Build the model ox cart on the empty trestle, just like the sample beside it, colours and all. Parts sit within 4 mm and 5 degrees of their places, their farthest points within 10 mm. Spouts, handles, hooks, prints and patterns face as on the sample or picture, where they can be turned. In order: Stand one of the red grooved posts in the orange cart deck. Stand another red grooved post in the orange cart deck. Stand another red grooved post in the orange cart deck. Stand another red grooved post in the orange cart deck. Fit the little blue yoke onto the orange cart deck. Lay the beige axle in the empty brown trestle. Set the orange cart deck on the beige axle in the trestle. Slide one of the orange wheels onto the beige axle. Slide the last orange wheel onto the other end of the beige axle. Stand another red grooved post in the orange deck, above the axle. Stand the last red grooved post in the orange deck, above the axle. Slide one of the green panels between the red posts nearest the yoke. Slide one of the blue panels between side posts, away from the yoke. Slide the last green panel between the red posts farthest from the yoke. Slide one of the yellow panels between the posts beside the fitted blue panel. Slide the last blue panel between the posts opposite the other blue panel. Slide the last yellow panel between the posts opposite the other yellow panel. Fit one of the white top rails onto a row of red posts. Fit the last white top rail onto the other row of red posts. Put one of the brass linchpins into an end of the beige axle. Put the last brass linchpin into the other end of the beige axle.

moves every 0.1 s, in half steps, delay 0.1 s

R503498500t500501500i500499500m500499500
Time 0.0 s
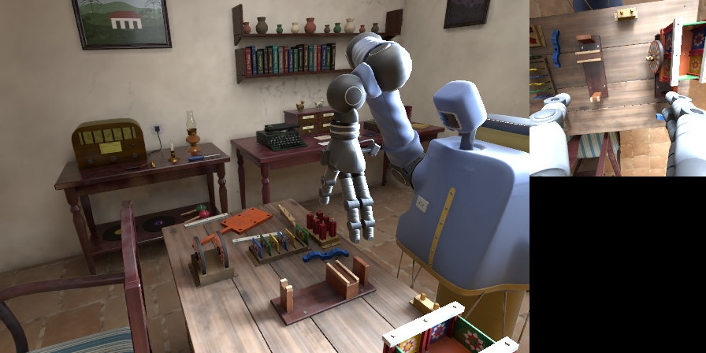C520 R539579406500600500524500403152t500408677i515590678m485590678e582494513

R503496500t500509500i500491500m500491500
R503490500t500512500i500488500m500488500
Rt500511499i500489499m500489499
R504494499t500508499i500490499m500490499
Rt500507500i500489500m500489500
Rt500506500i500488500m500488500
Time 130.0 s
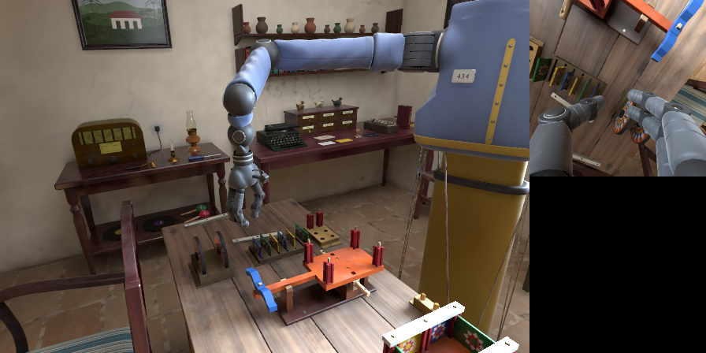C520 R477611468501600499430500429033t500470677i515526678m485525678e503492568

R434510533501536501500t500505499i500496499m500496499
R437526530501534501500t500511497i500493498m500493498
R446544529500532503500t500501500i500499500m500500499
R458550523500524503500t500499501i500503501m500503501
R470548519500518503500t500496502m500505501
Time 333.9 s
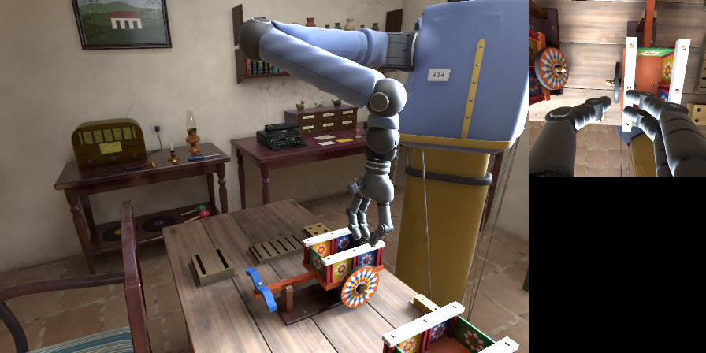C520 R563609428490599492466504594020t500478676i515521677m485520678e498481499

R503506492499538504500i500499500e513500479
R503506492499538504500e522474466
R504504493499538504500e524476465
R504500490499538504500e518490473
R504508493499538504500
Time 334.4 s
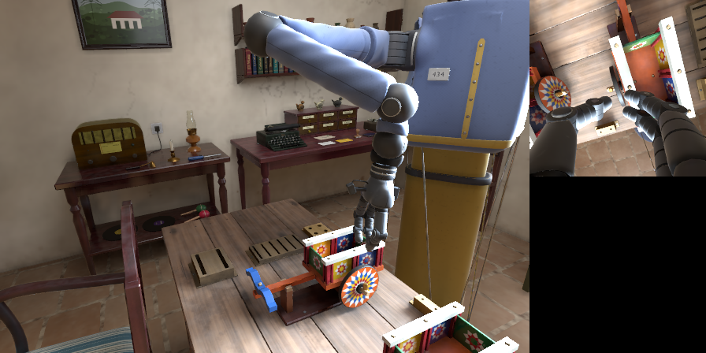C520 R563612425485599496504505600019t500479676i515520677m485520678e504478489

R501504490500540506500e521492470
R503504492500540506500e530472462
R504506493501536504500e524486467
R504502496500522503500e510502484
hold
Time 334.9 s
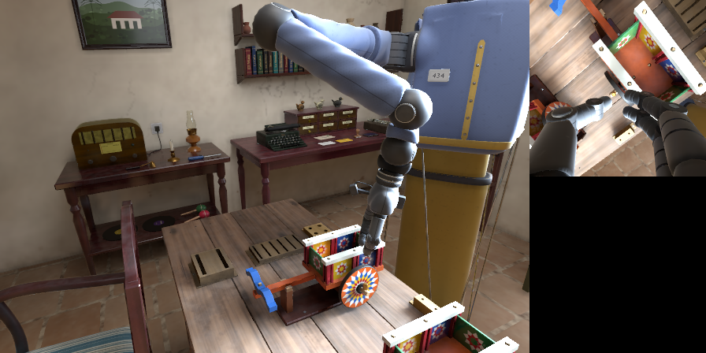C520 R563614423481598502538505592019t500479676i515520677m485520678e510475481

hold
hold
R503500494500516503500
R506502489501532504500e517506477
R507504487501538504500e530486467
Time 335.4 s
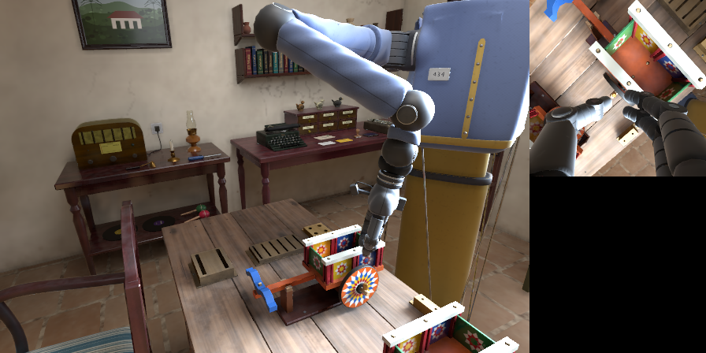C520 R562614423480598503543506590019t500479676i515520677m485520678e510476480

R504504490501538504500e525484472
R501504490501540504500e517500477
R501506493501540504500e513512482
R501506493503538503500e525492474
R500506492503538503500e527488473
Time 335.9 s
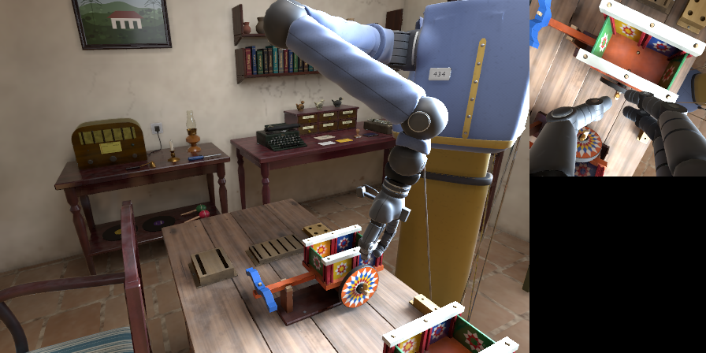C520 R563616420480597513574507567019t500479676i515520677m485520678e518473472

R503504489501538504500
R503506492504538504500
R501506493504538504500
R500506492503538503500e507518490
R503512492503538503500e518500482
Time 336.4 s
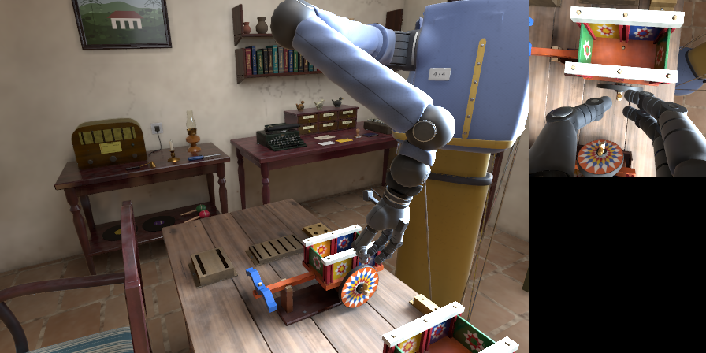C520 R562618418482596522591508540019t500479676i515520677m485520678e521476468

R503520492503538503500e521504479
R501532490503536503500e510532484
R503548492503534500500e501554490
R503556494503528500500
R501558496501522501500
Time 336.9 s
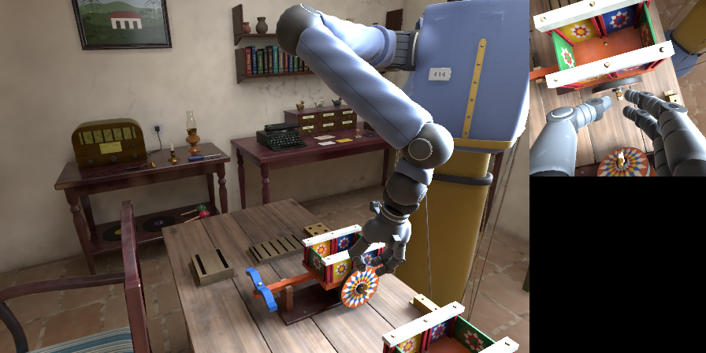C520 R562626416490595530599508507018t500479676i515520677m485520678e524481464

R501546499501514501500
R503530500500510500500
R503516500
R504508501
R503500500
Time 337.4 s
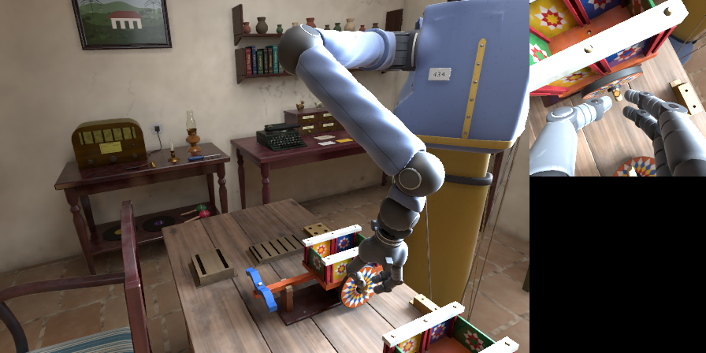C520 R562637415494595532599508494018t500479676i515520677m485520678e524491463

hold
hold
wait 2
R501504501
R501512504
R500520506
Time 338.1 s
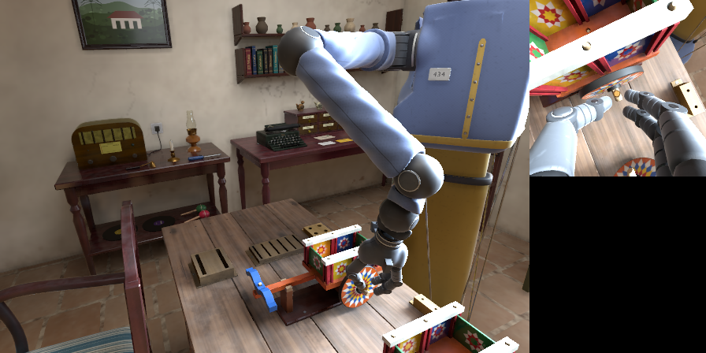C520 R562639415494595532599508494018t500479676i515520677m485520678e524493463

R499522504
R499520504
R501516504
R503508503500502503500
R501502501
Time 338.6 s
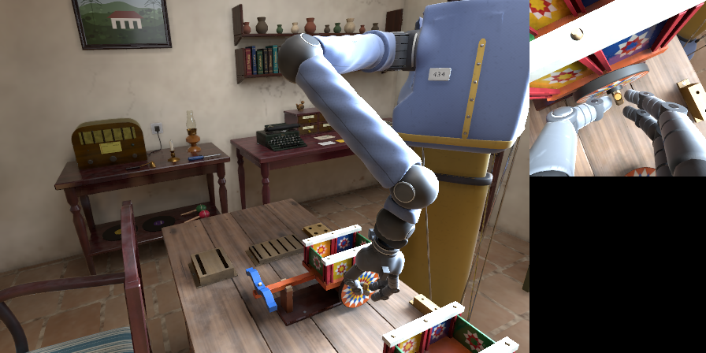C520 R561644416494594532599509493018t500479676i515520677m485520678e525496463

R503500500500500500500
hold
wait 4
Rt500503500i500497500m500497500
Rt500504500m500496500
Ri500496501
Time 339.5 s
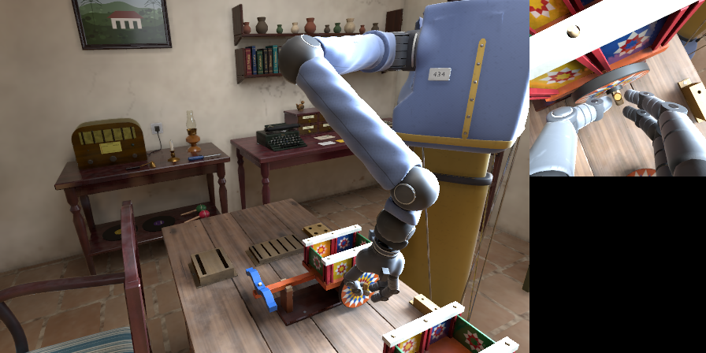C520 R561645416494594532599509493017t500479676i515519677m485519678e525497462

Rt500504500i500496500m500496500
Rt500504500i500496500m500496500
Rt500504500i500495500m500496500
Rt500499500i500496500m500496500
Ri500501500m500496500
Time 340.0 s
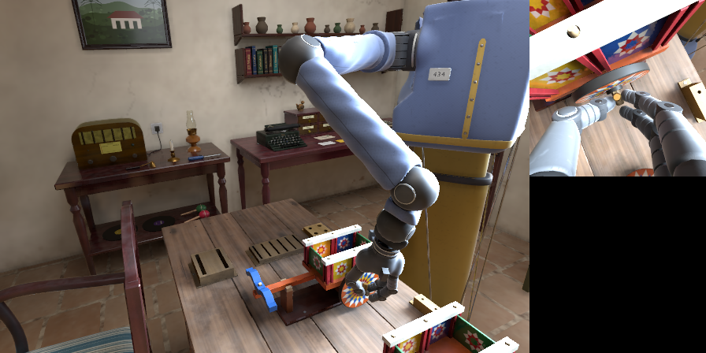C520 R561645416494594532599509493006t500485676i515514678m485513678e525497462

Rm500496500
Rm500496500
Rt500502499i500497499m500500499
Rt500503499i500496499m500500499
R501496501t500502500i500497500m500498500
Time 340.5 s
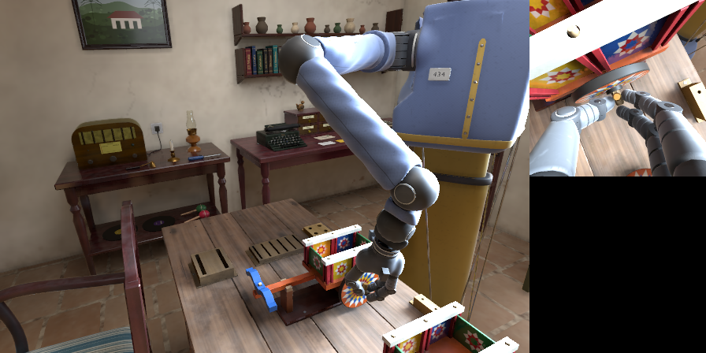C520 R561645416494594532599509493005t500484676i515514678m485508677e525497462

Rt500499500i500499500m500501501
Rt500501499i500498499m500499500
R503498500
hold
Rt500500501i500499500
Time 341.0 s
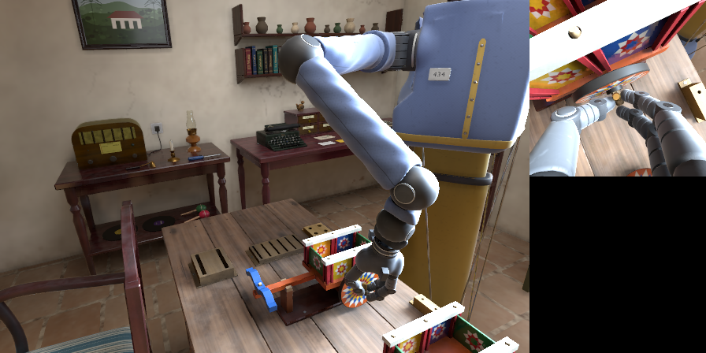C520 R561644416494594532599509493004t500485675i515513678m485508677e525497463

Rt500499501i500501501m500501501
Rt500497500i500503500m500503500
Rt500496500i500504500m500504500
Rt500496500i500504500m500505500
Rt500499500i500503500m500508500
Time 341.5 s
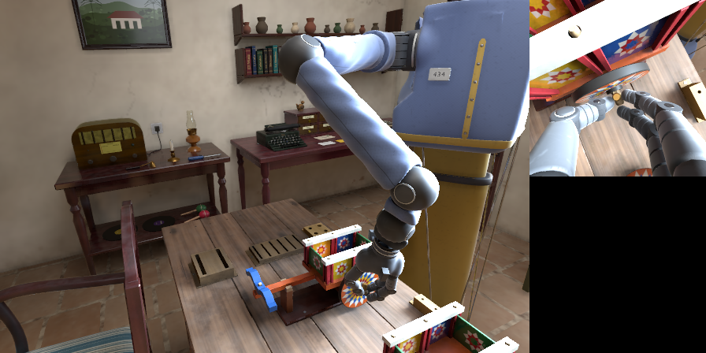C520 R561644416494594532599509493008t500482676i515516678m485510677e525497463

hold
Rm500505501
Rt500500501
hold
hold
hold
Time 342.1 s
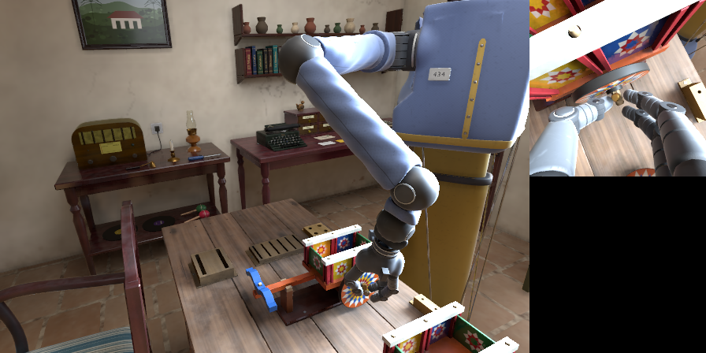C520 R561645416494594532599509493016t500480677i515518678m485519678e525497463

R503488500
R501474501e499482499
R501452501e496468504
R504434501t500496500i500503500m500503500e493456507
R503414500t500488500i500512500m500512500
R500404506500500500500t500480500i500520500m500520500
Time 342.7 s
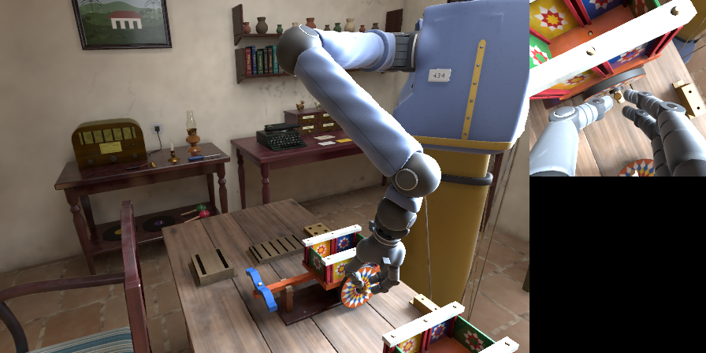C520 R561633416494595532599509493019t500478677i515520678m485520678e523486465

R494398514497500500500t500475500i500525500m500525500
R485404527493500499500t500474500i500527500m500527500e463434551
R472414545489500497500t500477499i500524499m500524499e445434578
R464428562486502497500t500485499
R458448574483502494500
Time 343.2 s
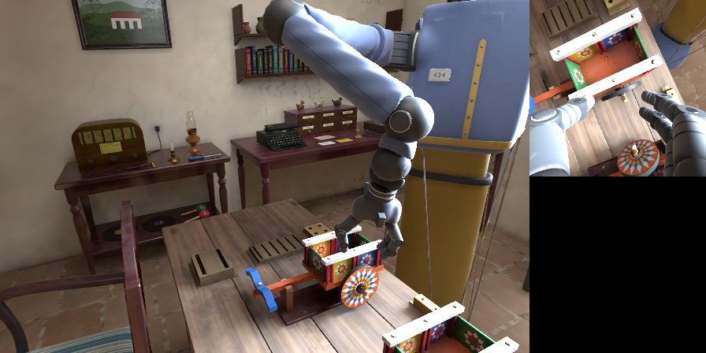C520 R556609423494597525599508493090t500443677i515555678m485555678e510468483

R452462579480502494500i500503500m500503500
R452474579482502496500
R458480574482500496500e441494630
R464486562483500497500
R471494552486502497500
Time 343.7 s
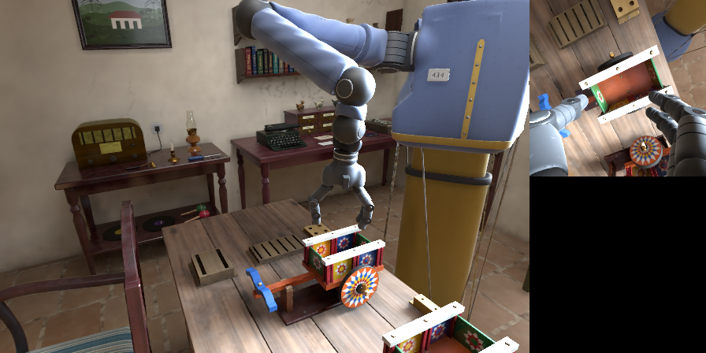C520 R545602441498600508600503491100t500438676i515561678m485561678e495465512

R479500538490502499500
R486504526493500499500
R493506513
R499504507
hold
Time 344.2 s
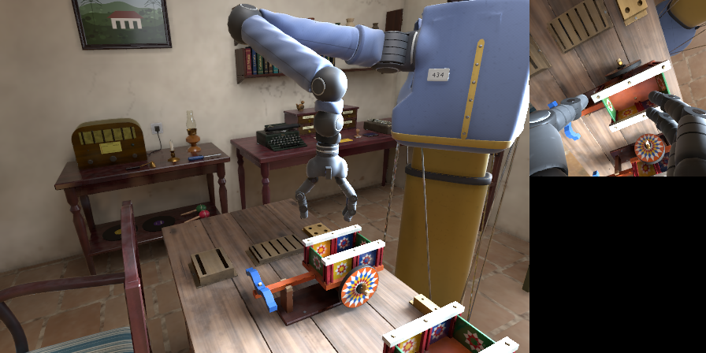C520 R539602450500600499600500490100t500438676i515561678m485561678e488467531

R504498501
hold
hold
hold
R501498501500494500500t500509500i500492500m500492500
R503500503500488500500t500514500i500487500m500488500
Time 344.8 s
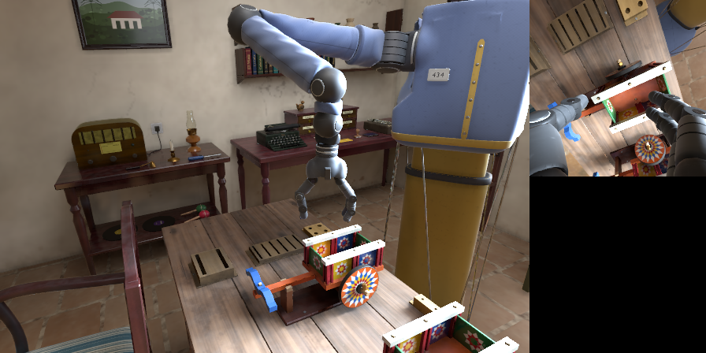C520 R539603451500600500600500491099t500439676i515560678m485560678e488468531

R504500504501482501500t500512500i500487500m500488500
R506502506503476503500t500506500i500488500m500488500e503494492
R504502507504470501500t500510500i500488500m500488500e504492490
R504504507504464501500t500511500i500488500m500488500e503496492
R504504507504462501500t500512500i500488500m500488500e501500493
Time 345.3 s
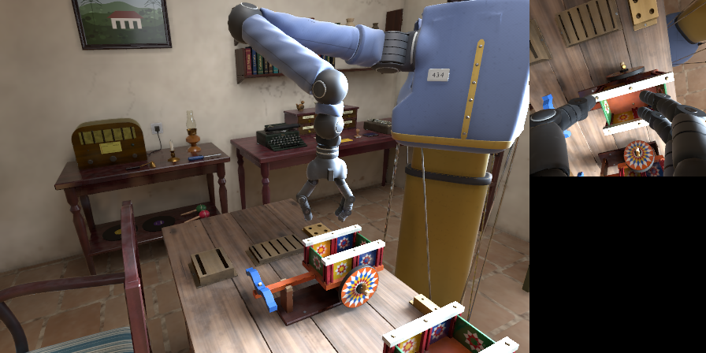C520 R539604452499600501600501509068t500453677i515543678m485544678e488466529

R504504510503462503500t500512500i500488500m500488500e496518501
R504504510503462503500t500512500i500488500m500488500e493534504
R504504510503462503500t500512500i500488500m500488500
R504504510503460503500t500501500i500499500m500499500
R504504507504460504500t500504499i500497499m500497499
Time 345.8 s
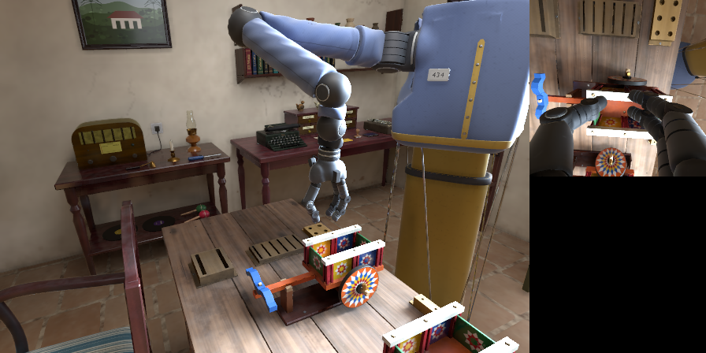C520 R539606454496600503590502544031t500472677i515525678m485526678e488470528

R504504507504462504500t500502500i500500501m500499500
R506504508501462504500t500504499i500497499m500496499
R506504511501462504500t500503500i500497500
R504504510501462504500t500499500i500499500m500501500e503498494
R504504507501462504500t500502500i500498500m500499500e503494494
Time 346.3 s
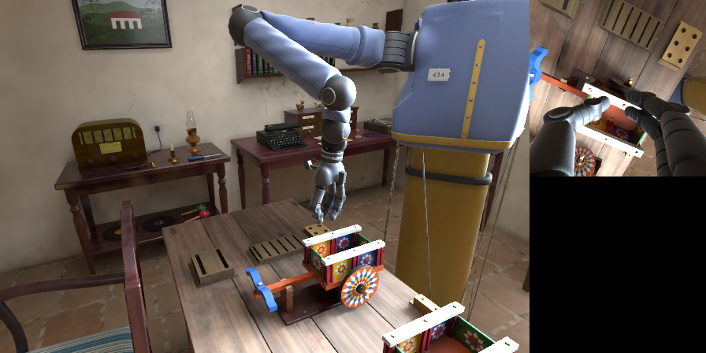C520 R539608456491600504568503573024t500476676i515522677m485522677e489469526

R506504508501460504500t500502501m500498501
R506504511501460504500t500501500i500499500m500499500
R504504510501462504500t500502500i500498500m500498500
R503504511500462506500i500499500m500499500
R504504510500462506500t500503499i500498499m500498499
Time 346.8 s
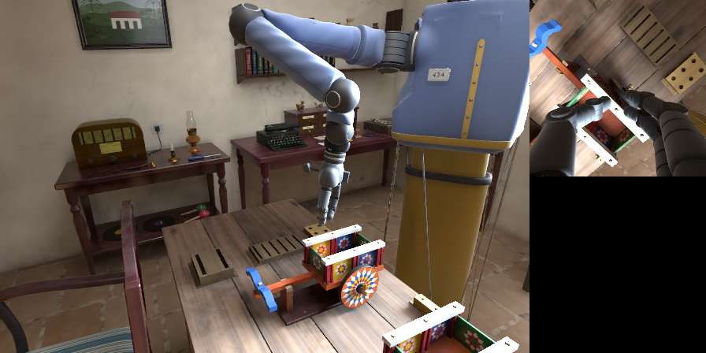C520 R539609459486599500534504594020t500478676i515520678m485521678e489468525

R506504511499462504500t500501500i500499500m500499500e489528526
R504504510499462504500t500499501i500500501e485538533
R503504511499462504500
R504504510499460504500
R506506508499460504500
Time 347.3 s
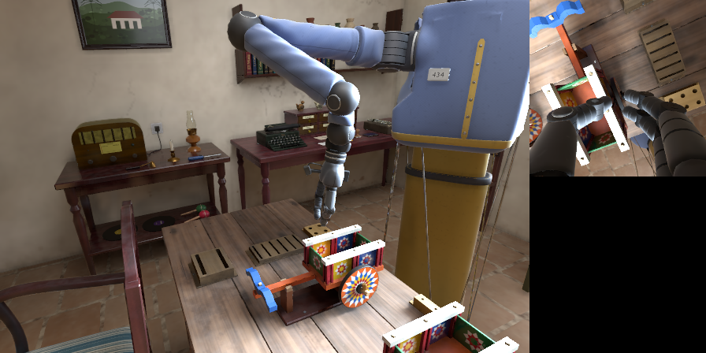C520 R540611461483598494498506600019t500478677i515520678m485520678e487474530

R506504508499464504500
R504500507500478503500
R503498503
hold
hold
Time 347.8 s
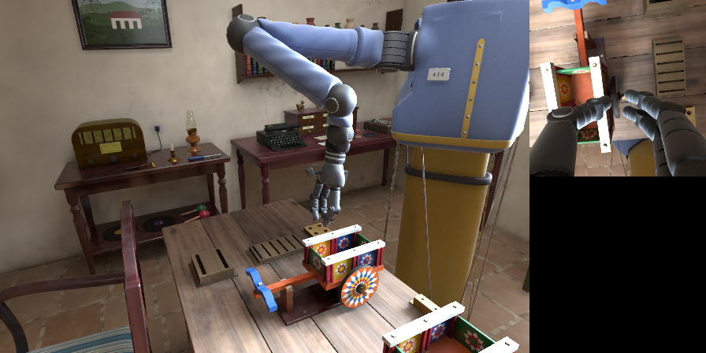C520 R540612462482598490477506597019t500478677i515520678m485520678e486475533

R504500504499484501500
R506502508497468503500e485542552
R504504513496460504500e482548567
R501506513497462503500
R504504510497462503500
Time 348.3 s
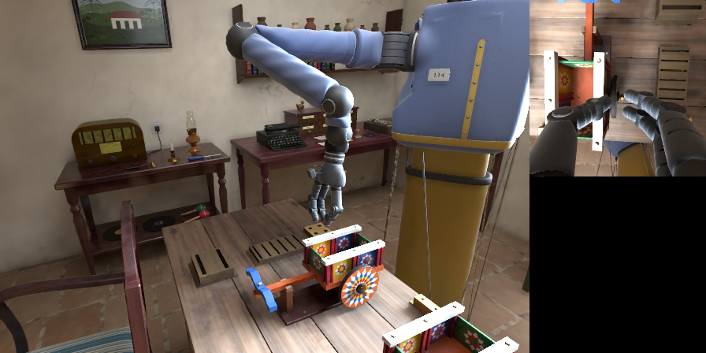C520 R540613464483597484456507589019t500478677i515520678m485520678e484481542

R506504508497460503500
R504504510494460503500
R503504511494460503500
R503504511496462501500e493518567
R503504511496462501500e496512566
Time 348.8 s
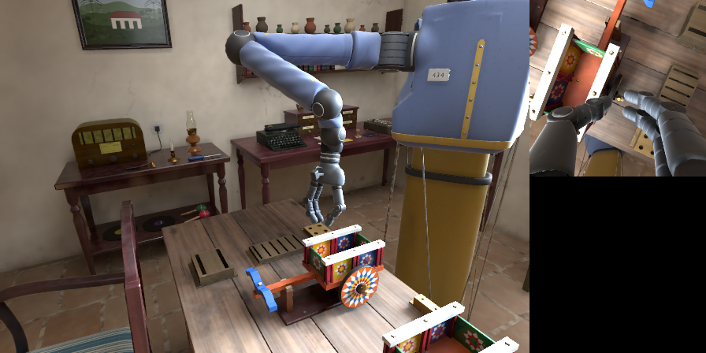C520 R540615466487596477429507570019t500478677i515520678m485520678e482485553

R503506508496462501500
R504508510496460501500
R503512508494460500500e496544583
R503524511494460500500
R501540513496464499500
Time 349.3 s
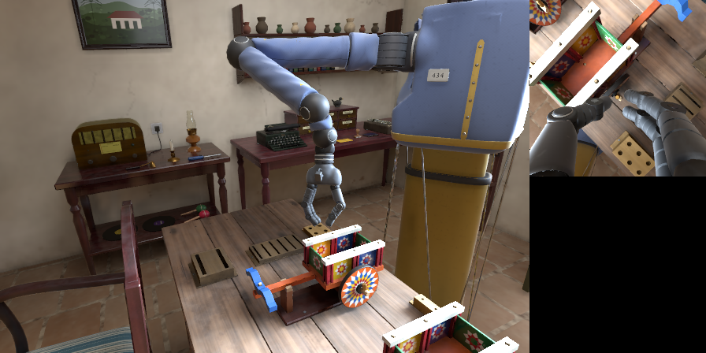C520 R540619468496595470407508536019t500478677i515520678m485520678e481492572

R503552508496466499500
R503560506497470500500
R501560504497478500500
R503548503497486500500
R503534503497490500500
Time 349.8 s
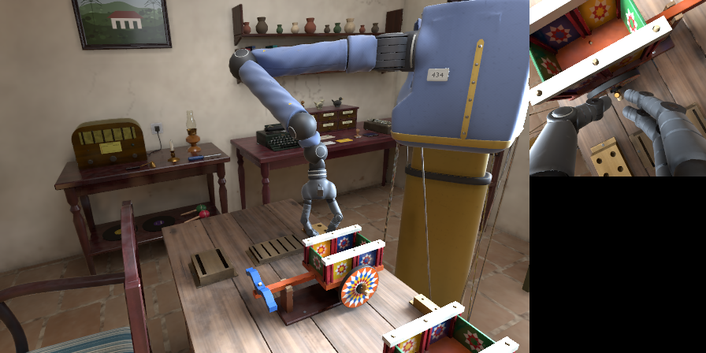C520 R540632470505595468401509512019t500478677i515520678m485520678e482500577

R504518504
R503508503
hold
hold
hold
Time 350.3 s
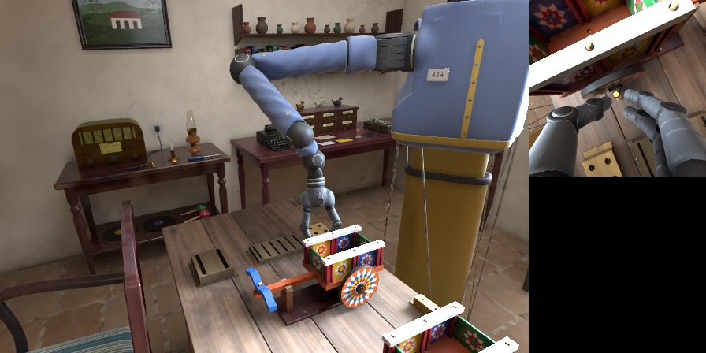C520 R540638470506594467401509507019t500478677i515520678m485520678e482503578

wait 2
R504504499
R504512499
R504520496
R506522497
R506518497
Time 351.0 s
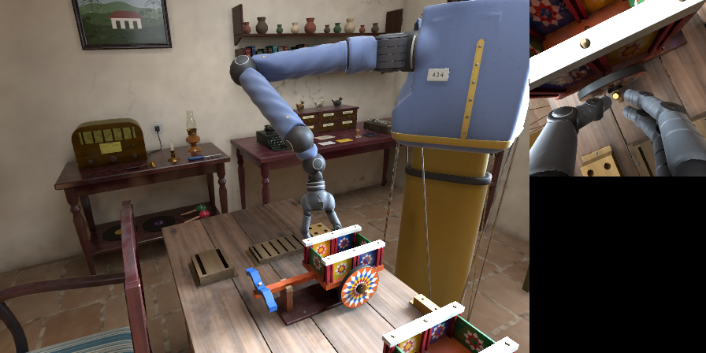C520 R541642470506594467401509507019t500478677i515520678m485520678e482505575

R503514497
R501508499
R503504500
hold
hold
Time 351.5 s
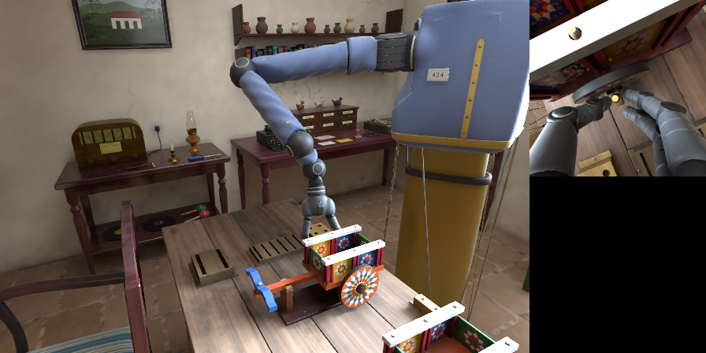C520 R541645469506594467401509507019t500478677i515520678m485520678e482507574

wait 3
R503496500499498501500
Rt500505500i500495500m500497501
R503498503t500506500i500494500m500496501
Rt500506499i500494499m500495500
Rt500506500i500494500m500494500
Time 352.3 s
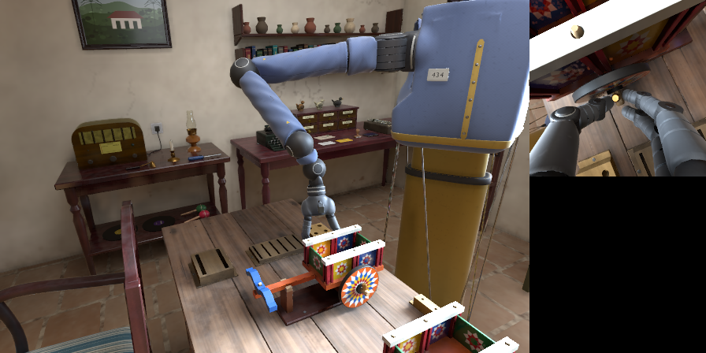C520 R541645469506594466401509506011t500483677i515516679m485517679e482507575

Rt500506500i500499500m500494500
Rt500501500m500494500
Rt500499499m500494499
Rt500504498i500495498m500498499
Ri500496499
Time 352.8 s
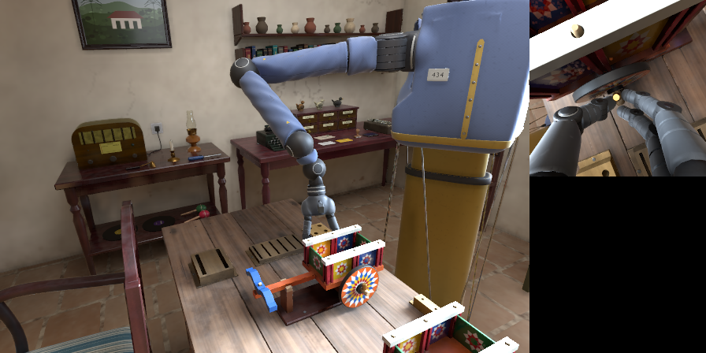C520 R541645469506594466401509506004t500486677i515515679m485509678e482507575

Rt500502500i500499500m500501500
Rt500498501i500502501m500502501
Rt500497501i500503500m500504501
Rt500496500i500504500m500505501
Rt500495500i500505500m500506500
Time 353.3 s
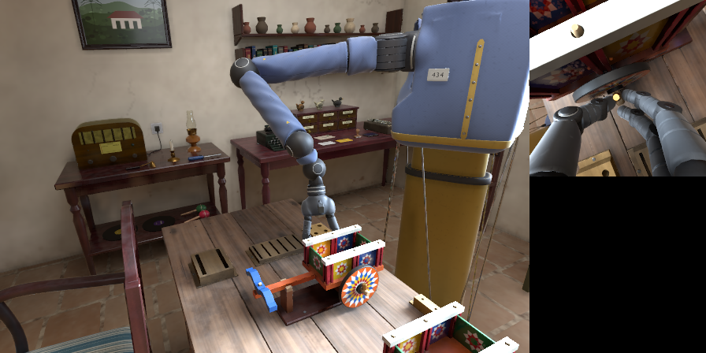C520 R541645469506594466401509506008t500484677i515517679m485512679e482507575

Rt500495500i500503500m500507500
Rt500497499i500500499
Rm500503500
hold
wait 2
R503488500t500501500
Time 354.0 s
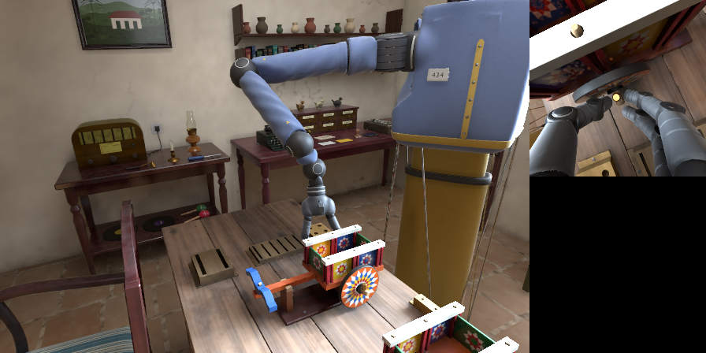C520 R541645469506594466401509506017t500479676i515519678m485519678e482507575

R503474500
R503454500e500474511
R503434500t500496500i500504500m500504500
R504414499t500487500i500513500m500513500
R504402496503500500500t500479500i500520500m500521500
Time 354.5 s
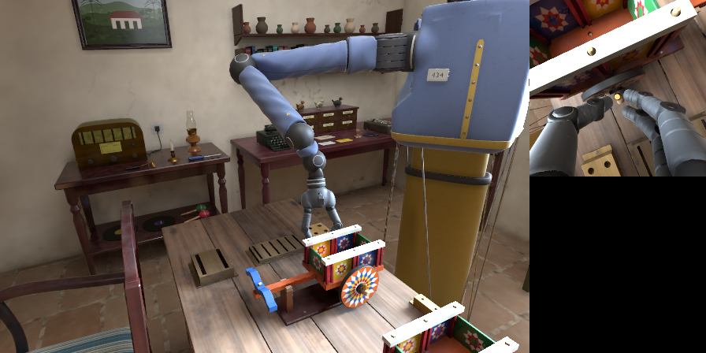C520 R541634469506594466401509506020t500478676i515521678m485520678e482500579

R511398486506500500500t500475500i500525500m500525500e497448492
R520404472508500503500t500474500i500527500m500527500e497446455
R532414453514500503500t500478500i500523500m500523499e495442405
R542428438518502504500
R548448426521502504500t500493500e506472349
